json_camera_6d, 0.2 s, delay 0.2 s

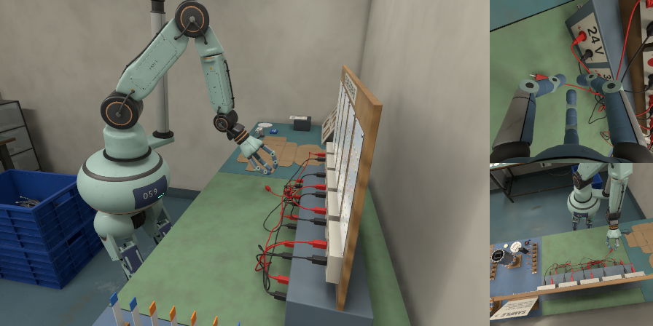R 98 21 1072, 67 72 16, 19 5 -98, 21, tips 0 -19 147, 16 9 146, -16 10 146. Base. Camera 556, -1 -92 -40
{"arm": {"position": [0.098, 0.021, 1.072], "rotation": [0.716, -0.691, 0.102, 0.186, 0.048, -0.981], "gripper": 0.021, "thumb": [0.000, -0.019, 0.147], "index": [0.016, 0.009, 0.146], "middle": [-0.016, 0.010, 0.146]}, "base": [0.000, 0.000, 0.000]}

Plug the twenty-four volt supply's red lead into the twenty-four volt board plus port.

{"arm": {"position": [0.099, 0.028, 1.068], "rotation": [0.569, -0.773, 0.281, 0.446, 0.003, -0.895], "gripper": 0.021, "thumb": [0.000, -0.018, 0.147], "index": [0.016, 0.009, 0.146], "middle": [-0.016, 0.009, 0.147]}, "base": [0.000, 0.000, 0.000]}
